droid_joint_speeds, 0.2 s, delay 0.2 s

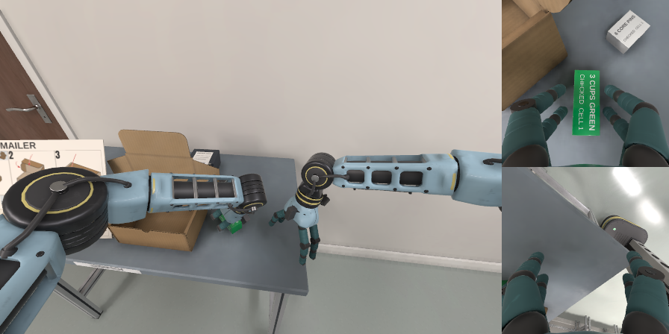R joints 112 51 -121 111 -70 67 29, 430 -168 877, -8 19 -98, -92 -38 0, 112, tips 19 -66 131, 19 66 131, -19 66 131, -19 -66 131. L joints 99 0 -114 78 -105 79 23, 548 -1 852, 43 26 -87, 51 -86 0, 53, tips 19 34 131, 19 -35 131, -19 -35 131, -19 35 131. Torso joints 631. Base. Head -8 36. Camera 141 -14 1346, 80 -12 -59, -14 -99 0

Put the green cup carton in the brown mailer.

[-0.01, -0.01, 0.00, -0.03, 0.01, 0.00, -0.02, 0.00, 0.000, 0.000, 0.000, 0.000, 0.000, 0.000, 0.000, 0.000, 0.000, 0.000, 0.000, 0.000, -0.01, -0.01, 0.00, -0.03, 0.00, 0.00, -0.02, 0.66, 0.000, -0.016, 0.000, 0.000, 0.014, 0.000, 0.000, 0.005, 0.000, 0.000, -0.006, 0.000, -0.001, 0.000, 0.000, 0.00, 0.00, 0.00]
